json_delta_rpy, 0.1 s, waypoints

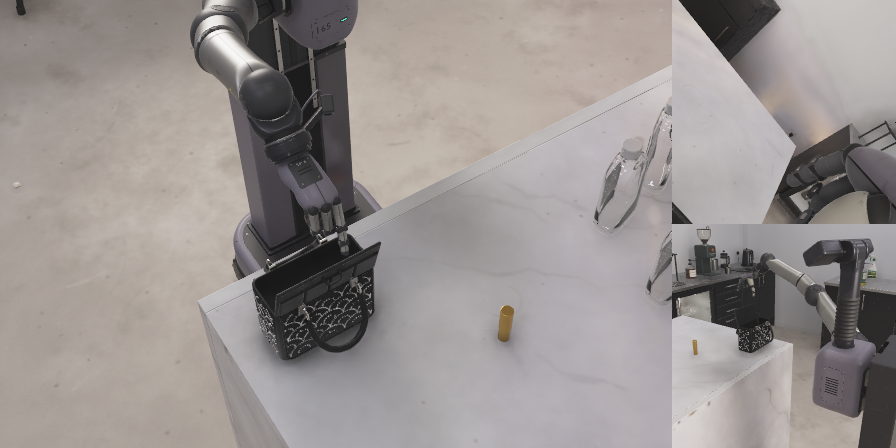R 675 -324 1240, 14 0 -99, 99 -1 14, 58, tips 12 -9 103, 12 88 104, 5 37 62, -8 34 55. Camera 1461 -714 2324, -56 29 -77, 51 86 -5

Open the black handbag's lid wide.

{"arm": {"position": {"x": -18.6, "y": 4.0, "z": 22.0}, "rotation": {"roll": 0.1, "pitch": 0.5, "yaw": -0.1}, "grip": 0.74, "thumb": {"thumb_x": 0.0, "thumb_y": -1.6, "thumb_z": -0.5}, "index": {"index_x": 0.1, "index_y": 1.1, "index_z": -0.4}, "middle": {"middle_x": 0.0, "middle_y": 0.0, "middle_z": -0.8}, "ring": {"ring_x": 0.0, "ring_y": 0.1, "ring_z": -0.9}}}
